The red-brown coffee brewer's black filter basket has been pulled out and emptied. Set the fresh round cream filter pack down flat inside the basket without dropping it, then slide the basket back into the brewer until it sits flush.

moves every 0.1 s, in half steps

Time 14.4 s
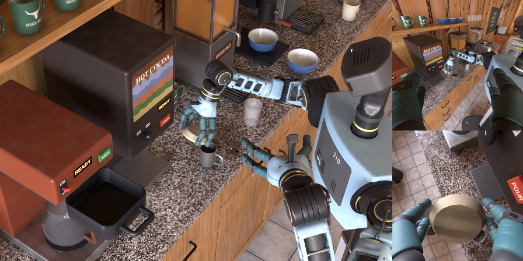C542 R508809594468592476446504584084t519449632i519549632m481557631r481443631e589796633 L549708476490530595599499511111t519566631i519434631m481434631r481566631e582761407

R452414371491516499500e372436507
R449416374493516498500e363434491
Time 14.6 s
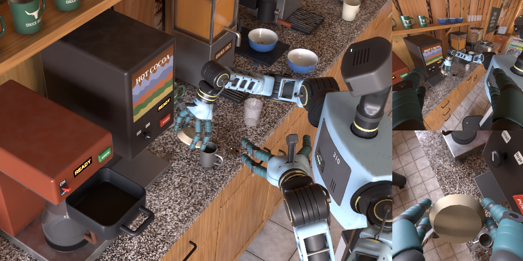C542 R504802584467591475450506586084t519449632i519549632m481557631r481443631e580792634 L549708476490530595599499511111t519566631i519434631m481434631r481566631e582761407

R445418375493516498500e360448465
R441420377495516498500e358450444
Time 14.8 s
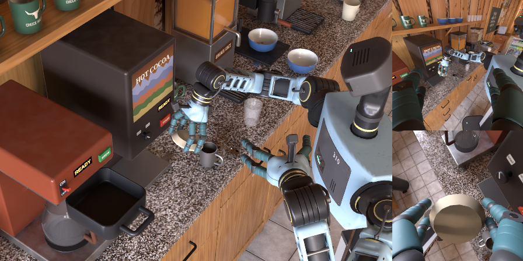C542 R500797575467591475454507588084t519449632i519549632m481557631r481443631e569787633 L549708476490530595599499511111t519566631i519434631m481434631r481566631e582761407

R436422375496516500500e360442428
R434424373498516501500e367432417
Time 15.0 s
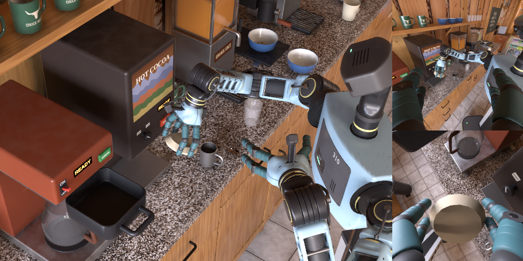C542 R495791565467591476458509590084t519449632i519549632m481557631r481443631e558784628 L549708476490530595599499511111t519566631i519434631m481434631r481566631e582761407

R429428373501516502500e378428408
R427434372501516502500e390430395
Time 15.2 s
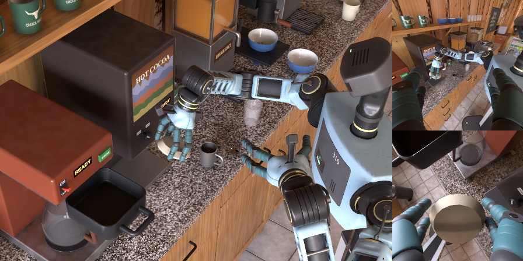C542 R489786555466591477461509592084t519449632i519549632m481557631r481443631e549779621 L549708476490530595599499511111t519566631i519434631m481434631r481566631e582761407

R422440372503518503500
R419446370504518505500
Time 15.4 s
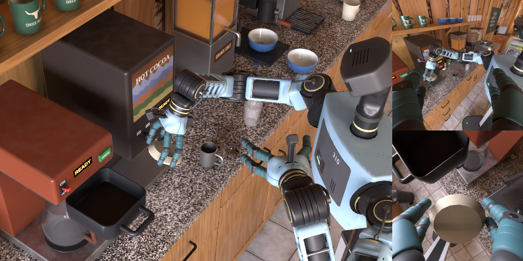C542 R483782546466592479466508594084t519449632i519549632m481557631r481443631e541774613 L549708476490530595599499511111t519566631i519434631m481434631r481566631e582761407

R415454370505518509500
R414462373506518510500
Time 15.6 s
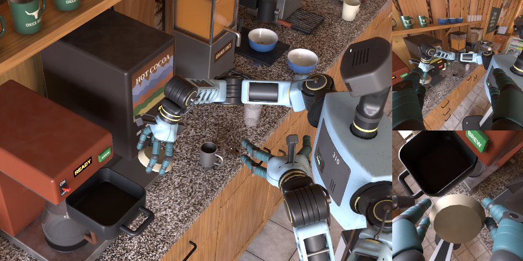C542 R476779536464592482470507595084t519449632i519549632m481557631r481443631e535770602 L549708476490530595599499511111t519566631i519434631m481434631r481566631e582761407

R416472378505518513500
R420480387506516515500
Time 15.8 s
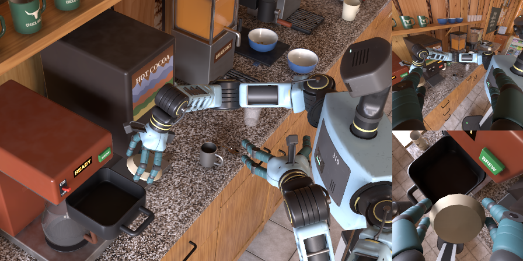C542 R469777526461591485474505597084t519449632i519549632m481557631r481443631e531765591 L549708475490530595599499511111t519566631i519434631m481434631r481566631e582761407

R428488404506514515500
R436494420506512515500
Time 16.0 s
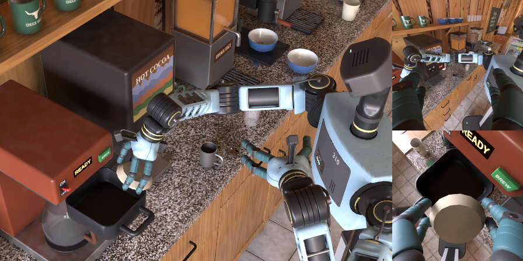C542 R464777518458590488478503597084t519449632i519549632m481557631r481443631e530761582 L549708475490530595599499511111t519566631i519434631m481434631r481566631e582761407

R450498438503510514500
R464498456502508512500
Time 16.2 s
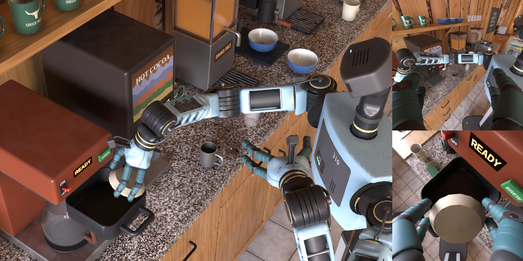C542 R460777513455589490480501598084t519449632i519549632m481557631r481443631e529758575 L549708475490530595599499511111t519566631i519434631m481434631r481566631e582761407

R477498475
hold
